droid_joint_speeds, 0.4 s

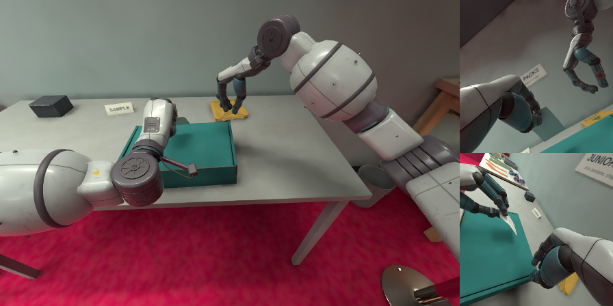R joints 101 34 -48 97 71 -81 2, 809 -62 194, 2 3 -100, 65 76 4, 10, tips 21 43 153, 29 74 154, 6 73 154. L joints 112 54 -96 135 -24 -83 97, 737 126 206, 87 0 -50, -50 0 -87, 0, tips 22 -49 153, 29 -65 154, 6 -65 155. Torso joints 335. Base. Head -5 42. Camera 247 -8 492, 74 -7 -67, -9 -100 0

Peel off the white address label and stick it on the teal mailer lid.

[-0.01, -0.08, -0.04, 0.00, -0.07, 0.01, 0.07, 0.91, 0.000, 0.000, 0.000, 0.000, 0.000, 0.000, 0.000, 0.000, 0.000, -0.09, 0.00, -0.02, -0.03, -0.11, 0.01, 0.03, 1.00, 0.000, 0.000, 0.000, 0.000, 0.000, 0.000, 0.000, 0.000, 0.000, 0.000, 0.000, 0.000, 0.000, 0.00, 0.00]
